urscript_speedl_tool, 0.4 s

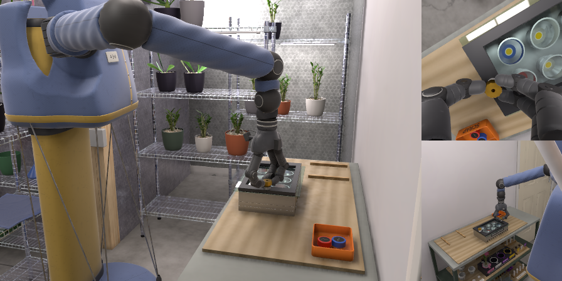R 162 448 1146, 0 100 0, 74 0 67, 16, tips 0 -20 158, 15 14 158, -15 21 160. Base. Camera 551, 0 26 97, 100 1 0

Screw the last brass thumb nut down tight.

speedl(in_tool([0.001, 0.001, 0.002, 0.00, 0.01, 1.26]), a=5)
rq_move(255)
set_thumb([0.000, 0.003, 0.000])
set_index([0.000, 0.003, 0.004])
set_middle([0.000, -0.012, -0.006])
set_base([0.000, 0.000, 0.000])
